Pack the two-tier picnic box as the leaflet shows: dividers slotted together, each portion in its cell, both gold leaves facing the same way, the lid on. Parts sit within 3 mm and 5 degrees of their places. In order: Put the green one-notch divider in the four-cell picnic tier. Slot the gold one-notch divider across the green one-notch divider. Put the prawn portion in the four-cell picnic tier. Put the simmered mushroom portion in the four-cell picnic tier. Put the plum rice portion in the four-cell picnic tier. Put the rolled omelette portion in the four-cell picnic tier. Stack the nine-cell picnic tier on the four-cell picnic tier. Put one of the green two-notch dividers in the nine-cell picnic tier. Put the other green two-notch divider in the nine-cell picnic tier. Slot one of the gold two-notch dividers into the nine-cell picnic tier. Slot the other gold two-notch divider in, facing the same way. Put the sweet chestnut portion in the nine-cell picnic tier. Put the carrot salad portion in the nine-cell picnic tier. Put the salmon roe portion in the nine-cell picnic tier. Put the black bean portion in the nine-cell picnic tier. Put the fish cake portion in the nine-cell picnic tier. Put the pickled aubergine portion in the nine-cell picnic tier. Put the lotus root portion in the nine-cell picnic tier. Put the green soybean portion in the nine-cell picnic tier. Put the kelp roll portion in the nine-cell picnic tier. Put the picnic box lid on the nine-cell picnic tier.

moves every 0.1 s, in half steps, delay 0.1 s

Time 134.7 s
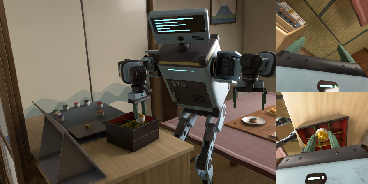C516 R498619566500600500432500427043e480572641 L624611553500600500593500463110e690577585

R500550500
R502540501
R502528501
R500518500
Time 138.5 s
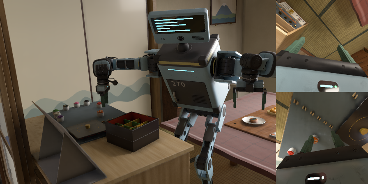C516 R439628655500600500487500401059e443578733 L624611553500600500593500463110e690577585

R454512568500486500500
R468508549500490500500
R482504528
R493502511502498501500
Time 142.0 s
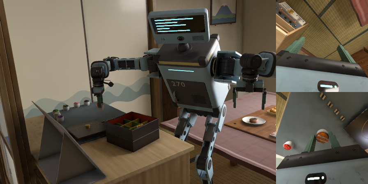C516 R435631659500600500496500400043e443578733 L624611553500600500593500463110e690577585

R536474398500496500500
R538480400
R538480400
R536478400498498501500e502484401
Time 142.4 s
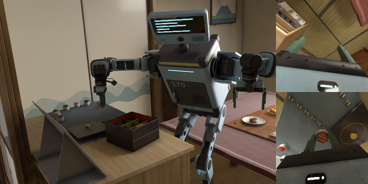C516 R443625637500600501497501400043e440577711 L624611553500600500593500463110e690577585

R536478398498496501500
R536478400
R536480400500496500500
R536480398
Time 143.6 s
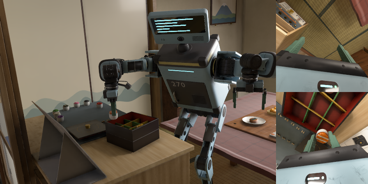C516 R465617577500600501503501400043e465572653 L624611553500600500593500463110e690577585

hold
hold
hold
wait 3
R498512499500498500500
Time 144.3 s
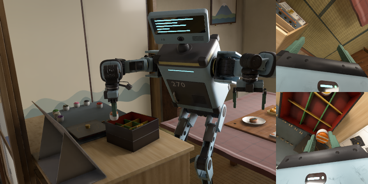C516 R465617576500600500503500400043e465572653 L624611553500600500593500463110e690577585

R498526499
R500542500
R500552500
R500550500
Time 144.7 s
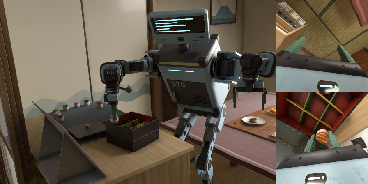C516 R465623576500600500504500400043e465576653 L624611553500600500593500463110e690577585

R500538500
R502526501
R502516501
R500508500
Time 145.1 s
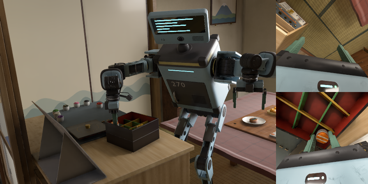C516 R465631576500600500504500400043e464579653 L624611553500600500593500463110e690577585

hold
hold
R500502500500500500514
R500502500500500500506
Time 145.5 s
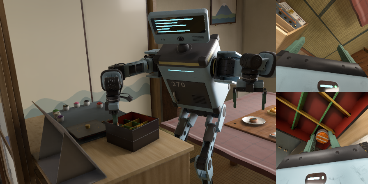C516 R465632576500600500504500400043e464579654 L624611553500600500593500463110e690577585

hold
hold
hold
hold
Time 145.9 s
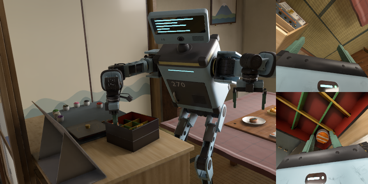C516 R465632576500600500504500400049e464579654 L624611553500600500593500463110e690577585

hold
hold
R500488500
R500470500
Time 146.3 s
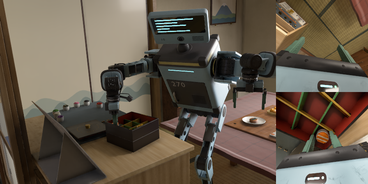C516 R465632576500600500504500400049e464579654 L624611553500600500593500463110e690577585

R499442502
R497422510500500500510
R487432540
R475456574
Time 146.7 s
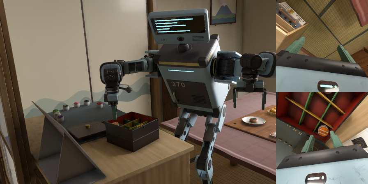C516 R464617580500600500504500400059e461572657 L624611553500600500593500463110e690577585

R467486597e433490593
R467504605
R468514607
R469516605
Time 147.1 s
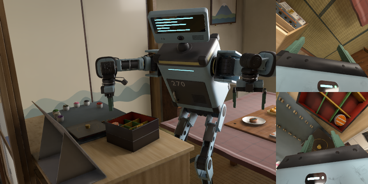C516 R457616601500600499504499400059e448572678 L624611553500600500593500463110e691576585

R467514605
R466514607
R468514607
R469514605
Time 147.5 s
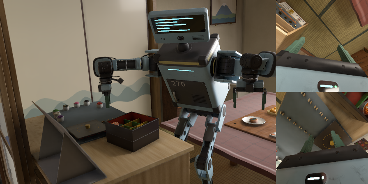C516 R450619624500600499504499400059e441575701 L624611553500600500593500463110e691576585

R467514605
R466514607
R469514605
R467512605
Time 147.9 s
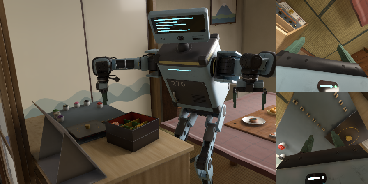C516 R443622647500600499504499400059e441577725 L624611553500600500593500463110e691576585

R467512603
R467512605
R469512605
R469512604
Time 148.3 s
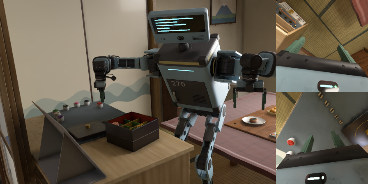C516 R436625670500600499504499400059e448577747 L624611553500600500593500463110e691576585

R467514603e545504585
R467512603e547506577
R469512605e552504575
R467510603e552504568
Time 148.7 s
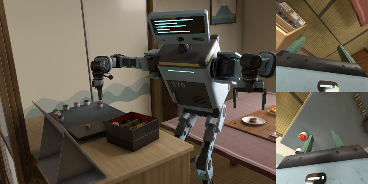C516 R429628693500600500504500400059e459578764 L624611553500600500593500463110e690578585

R469512597
R472512586
R480508563
R487504538
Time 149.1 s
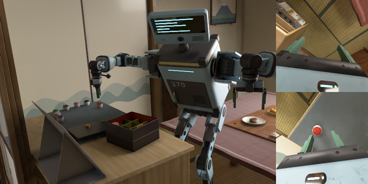C516 R423630711500600500504500400059e468578774 L624611553500600500593500463110e690577585

R493502517
R498500506
hold
hold
hold
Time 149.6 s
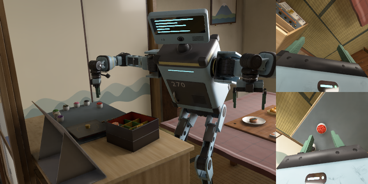C516 R422630714500600500504500400059e469578775 L624611553500600500593500463110e690577585

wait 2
R500510500
R500522500
R499538502
R499552504
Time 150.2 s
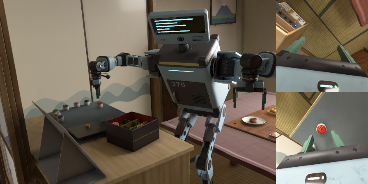C516 R422633714500600500504500400059e469578775 L624611553500600500593500463110e690577585

R499552502
R501544502
R502532501
R500520500e497508497
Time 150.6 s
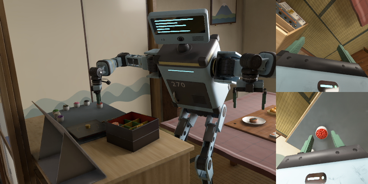C516 R422644714500600500504500400059e469577775 L624611553500600500593500463110e690577585

hold
R500502500
hold
R500500500500500500481
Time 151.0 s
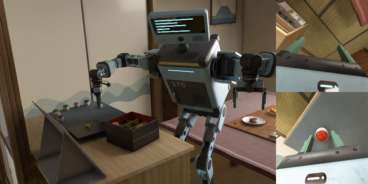C516 R422646714500600500504500400059e469578775 L624611553500600500593500463110e690577585

hold
hold
hold
hold
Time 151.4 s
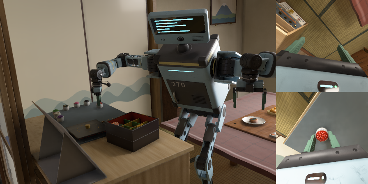C516 R422646714500600500504500400043e469578775 L624611553500600500593500463110e690577585

R500500500500500500496
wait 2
R500488500
R501472498
R504448493
R509430482
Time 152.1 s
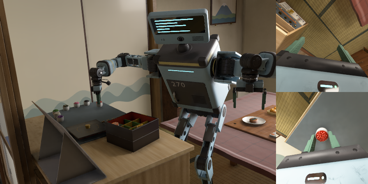C516 R422642714500600500504500400043e469578775 L624611553500600500593500463110e690577585

R521438454500498500500
R533458426500496500500
R539474411501494498500
R543482406501494498500
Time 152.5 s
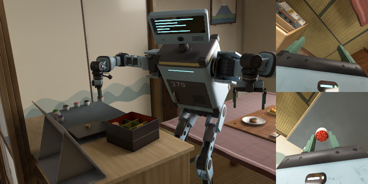C516 R429629700500600500507500400043e463577769 L624611553500600500593500463110e690577585

R545486405500494500500
R545488406500494500500
R545488405
R544486402498496499500
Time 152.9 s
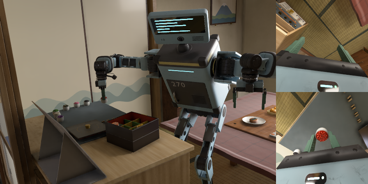C516 R439626679500600500510500401043e452578755 L624611553500600500593500463110e690577585

R543486404500494500500e457496414 Le498500499
R543486404500494500500e461490408
R543486406500494500500
R545486406498494499500
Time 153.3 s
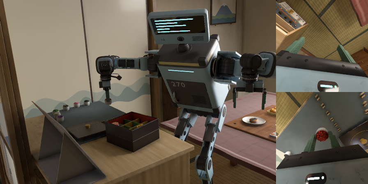C516 R448623658500600501515501401043e443577734 L624611553500600500593500463110e690577585

R545486405
R543486404500496500500
R543486404500494500500
R543486404498494499500e502484401
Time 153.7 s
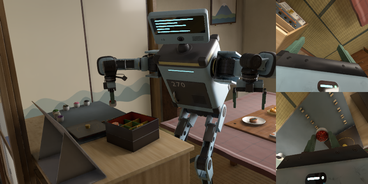C516 R458620637500600501518501402043e440576712 L624611553500600500593500463110e690577585

R545486405498494499500 Le500500500
R543488406499494502500
R545492405499494502500e524490397
R544488402498496499500 Le500498500
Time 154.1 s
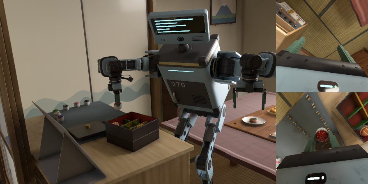C516 R467617616500600501522501403043e444573689 L624611553500600500593500463110e690577585

R545496405498496499500
R545502406500494500500e542496410
R544496402498494501500e550490410
R543500404498494499500e555494414
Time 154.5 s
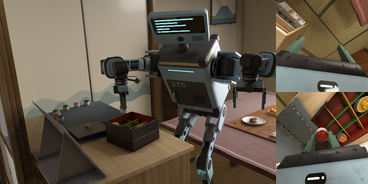C516 R476617598500600501526501403043e450572673 L624611553500600500593500463110e690577585

R541502412e559494421 Le500498500
R536502423499496502500
R524500442499496502500
R513504466
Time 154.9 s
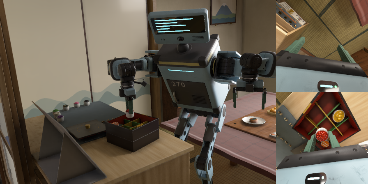C516 R485617580500600501529501404043e463571655 L624611553500600500593500463110e690577585

R504500485
hold
hold
R499500502
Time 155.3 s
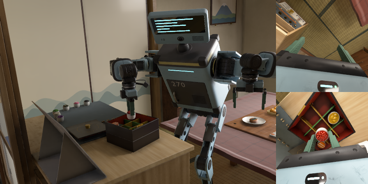C516 R486617577500600500529500404043e467571651 L624611553500600500593500463110e690577585

hold
hold
R500500500
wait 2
R502512501
R501526502
R499542502
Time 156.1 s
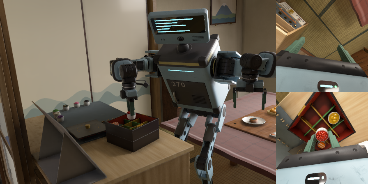C516 R486619577500600500529500404043e467572652 L624611553500600500593500463110e690577585

R500552500
R502548501
R500538500
R500526500
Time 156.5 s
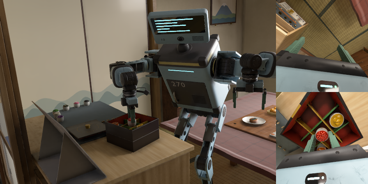C516 R486628577500600501529501404043e466577652 L624611553500600500593500463110e690577585

R500518500
R500508500
hold
hold
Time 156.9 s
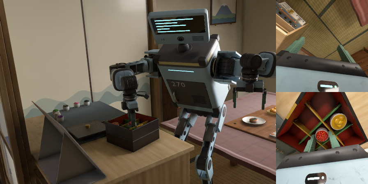C516 R486632577500600500529500404043e466579652 L624611553500600500593500463110e690577585

R500502500500500500514
R500502500500500500506
hold
hold
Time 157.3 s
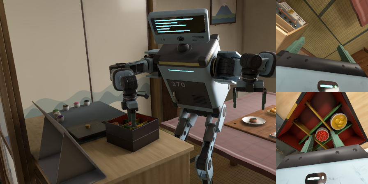C516 R486632577500600500529500404054e466579652 L624611553500600500593500463110e690577585

hold
hold
hold
hold
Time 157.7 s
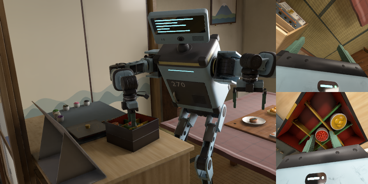C516 R486632577500600500529500404049e466579652 L624611553500600500593500463110e690577585

R500490500
R500472500
R500444500
R496428507500500500510
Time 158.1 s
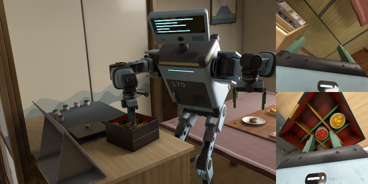C516 R486626577500600500529500404049e466576652 L624611553500600500593500463110e690577585

R481430530500504500500
R465448559500508500500
R453476578500510500500
R449498588500510500500
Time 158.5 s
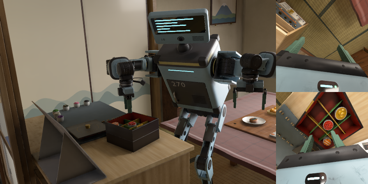C516 R480615588500600499524500403059e458571662 L624611553500600500593500463110e690577585

R448508591502512499500
R447510593502512499500
R447512593500512500500
R448512591500512500500
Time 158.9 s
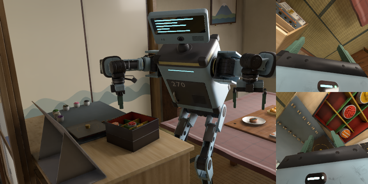C516 R468616608500600499516499401059e446573682 L624611553500600500593500463110e690577585

R448510589502512501500e471500598
R448508591502510499500e477500597 Le500500500
R448510591501510498500
R448512591502512501500
